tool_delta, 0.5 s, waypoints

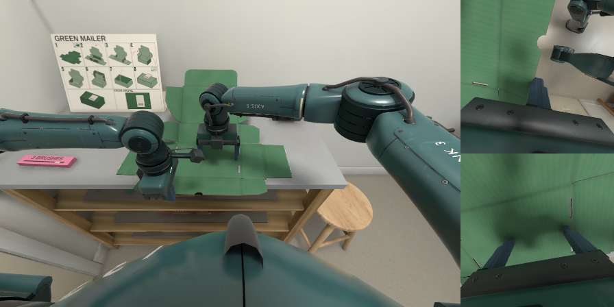R -36 420 380, 0 100 1, 100 0 -1, 100. L -157 405 226, -1 100 -5, 0 -5 -100, 0. Base. Head 3 47. Camera 435, 0 73 68, 100 0 0

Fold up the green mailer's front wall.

R499500513500500499501 L501493472501501499500 B500500500
